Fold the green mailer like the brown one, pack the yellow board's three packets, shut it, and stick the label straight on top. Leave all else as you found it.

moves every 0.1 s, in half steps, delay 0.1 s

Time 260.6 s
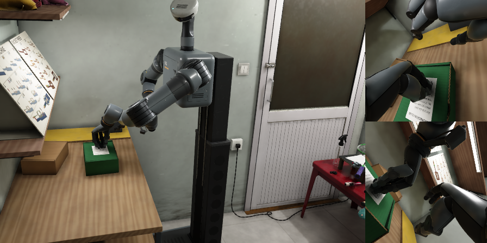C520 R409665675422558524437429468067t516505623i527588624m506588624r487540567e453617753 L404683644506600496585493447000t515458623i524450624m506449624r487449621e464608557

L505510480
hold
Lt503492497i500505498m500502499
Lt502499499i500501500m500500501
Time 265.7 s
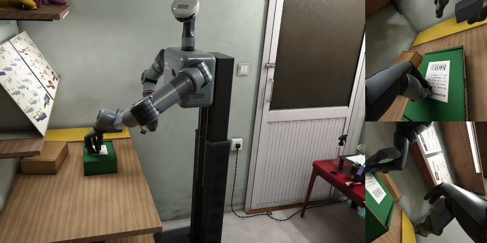C520 R410665675422558524437429468067t516505623i527588624m506588624r487540567e453617753 L399684628506600496585493447000t515460624i524452624m506450624r487449621e468604549

R498500500 L509466480500504500500t502503500i501493502m500492501r499492501e505466476
L520458465502510500500t502517501i502477503m500481501r498480501e516458463
L531462446502514500500t501525501i503471501m500472501r498477500
L536468430500518500500t501524500m500478500r498478499
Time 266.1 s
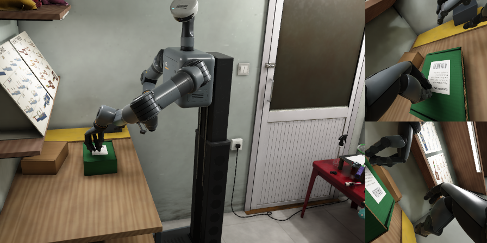C520 R409665675422558524437429468067t516505623i527588624m506588624r487540567e453617753 L402677622506600496582493443012t517468624i525440627m506438625r486437622e469598544

L539470422500520500500i501486498m500487499
L539470420500520500500t500506499i501493499m500494499
L539470422500520498500
L536470428500518498500r500499500e540424470
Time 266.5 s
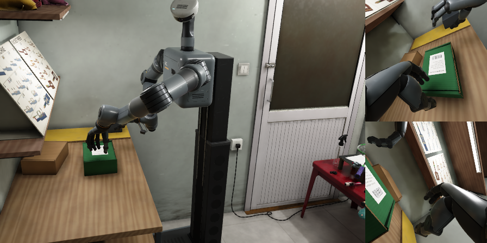C520 R409665675422558524437429468067t516505623i527588624m506588624r487540567e453617753 L410670605504600495573493432050t517487624i527420625m506420625r484420621e480586533

L523482455500512498500
L509494484
hold
hold
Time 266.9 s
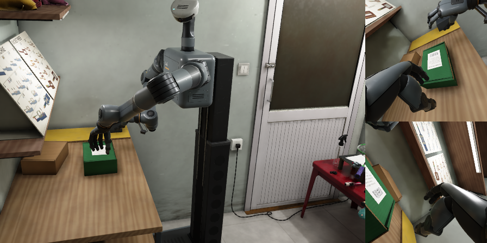C520 R409665675422558524437429468067t516505623i527588624m506588624r487540567e453617753 L414667598505600495568493427052t517487624i527419625m506419624r484419621e486575528

hold
hold
hold
hold
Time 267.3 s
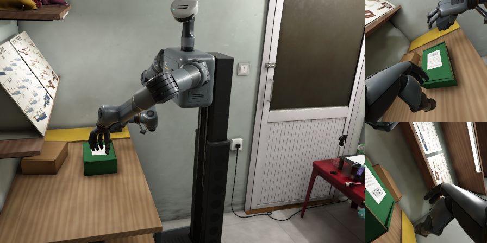C520 R409665675422558524437429468067t516505623i527588624m506588624r487540567e453617753 L414667598505600495568493427052t517487624i527419625m506419624r484419621e485575529

hold
hold
hold
L500500500
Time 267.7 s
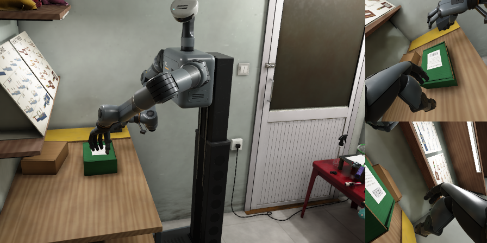C520 R409665675422558524437429468067t516505623i527588624m506588624r487540567e453617753 L414667598505600495568493427052t517487624i527419625m506419624r484419621e485575529

hold
hold
hold
hold
